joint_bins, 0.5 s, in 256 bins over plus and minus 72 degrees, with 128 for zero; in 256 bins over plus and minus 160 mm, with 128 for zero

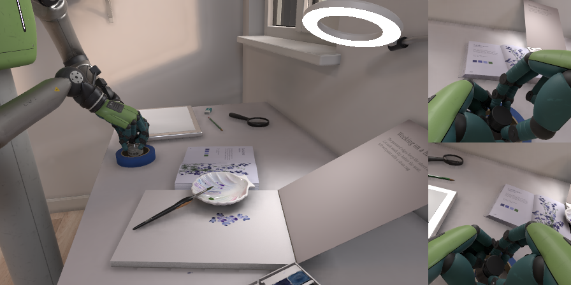R joints 17 13 -68 114 -4 -75 70, 347 120 70, -6 34 -94, 98 18 0, 20, tips 12 29 124, 25 66 125, 6 63 125, -10 43 56, -22 42 51. L joints -23 41 -30 122 -16 -26 105, 351 118 42, 26 -72 -64, -94 -34 0, 19, tips 16 -21 124, 16 -64 125, 6 -46 62, -10 -42 56, -22 -42 51. Camera 788 -635 385, -24 90 -37, 97 24 -3

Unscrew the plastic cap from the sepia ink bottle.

128 130 129 130 130 127 127 14 130 128 128 127 127 127 128 128 128 128 128 128 128 128 128 128 128 128 128 128 128 128 106 128 135 128 127 116 129 128 129 135 128 129 131 128 128 133
